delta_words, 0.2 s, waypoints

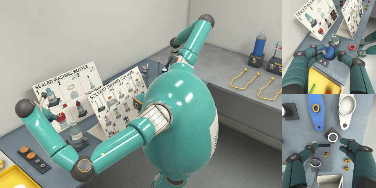R 224 1036 1797, 0 100 2, 75 1 -66, 56, tips 0 -37 146, 12 36 146, -12 36 146. L -402 806 1035, 5 69 72, 95 19 -25, 22, tips 0 20 145, 12 -19 146, -12 -19 146. Base. Camera 1145, 0 56 83, 100 0 0

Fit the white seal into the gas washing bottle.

R right 8 down 24 near 10 cw 3 open 1t500500500i500500500m500500500 L right 1 up 1 tipaway 0 close 14t500490497i500507498m500508498 B499500500
